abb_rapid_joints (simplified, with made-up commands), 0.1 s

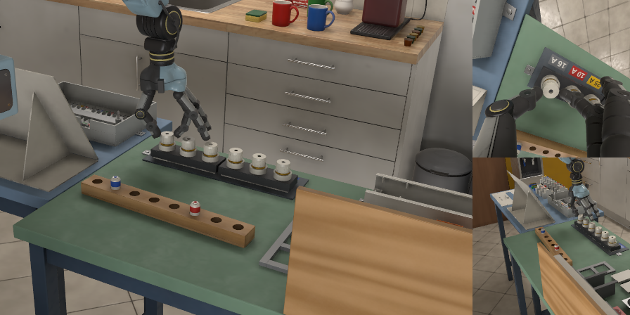R joints -21 72 -18 75 22 35 56, 846 124 82, 4 -6 -100, 51 -86 7, 31, tips 0 -28 175, 30 99 175, 0 26 178, -30 99 175. Torso joints 788. Camera -409 -792 742, 79 45 -43, 51 -86 5
MoveAbsJ [-20.8,71.5,-17.6,74.6,22.3,35.3,56.0], v10, fine, tool0;
g_MoveTo 31.1;
Set_thumb [0.0,-28.3,175.3];
Set_index [30.3,98.9,175.1];
Set_middle [0.0,26.1,177.6];
Set_ring [-30.3,98.6,175.3];
Set_torso [788.3];

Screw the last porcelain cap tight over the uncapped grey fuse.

MoveAbsJ [-16.8,69.6,-11.3,76.3,14.5,32.1,35.5], v300, fine, tool0;
g_MoveTo 37.6;
Set_thumb [0.0,-31.8,175.5];
Set_index [30.3,99.4,175.3];
Set_middle [0.0,29.4,177.6];
Set_ring [-30.3,99.0,175.1];
